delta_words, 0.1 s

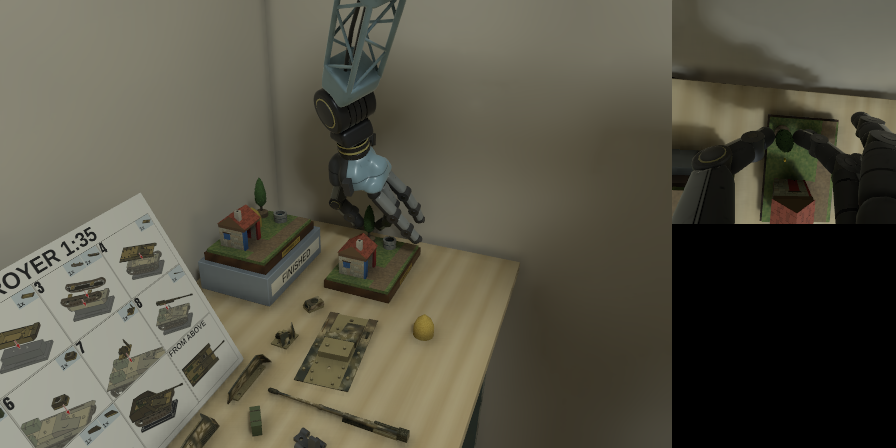R 59 538 1034, 17 95 26, 92 -6 -39, 23, tips 0 -25 175, 30 96 176, 0 22 177, -30 106 172. Camera 610, -1 47 88, 100 1 0

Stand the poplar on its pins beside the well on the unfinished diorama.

R right 0 open 4t500498500i500512494m500502501r500508494
